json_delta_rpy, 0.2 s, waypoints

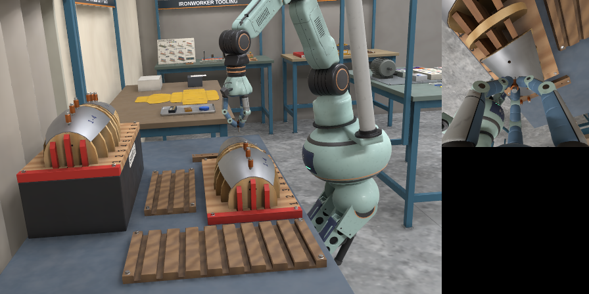R 350 277 181, -1 -1 -100, 49 -87 0, 9, tips 0 -13 146, 9 5 146, -11 7 146. Base. Camera 505 1695 517, -6 -96 -28, -100 8 -5

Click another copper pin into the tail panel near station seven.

{"arm": {"position": {"x": -0.1, "y": 29.8, "z": -7.5}, "rotation": {"roll": 0.6, "pitch": 0.3, "yaw": 0.0}, "grip": 0.00, "thumb": {"thumb_x": 0.0, "thumb_y": 8.4, "thumb_z": -4.0}, "index": {"index_x": -10.8, "index_y": -6.2, "index_z": -5.7}, "middle": {"middle_x": 10.5, "middle_y": -6.4, "middle_z": -5.8}}, "base": {"forward": 0.0, "left": -0.2, "turn_left": 0.0}}
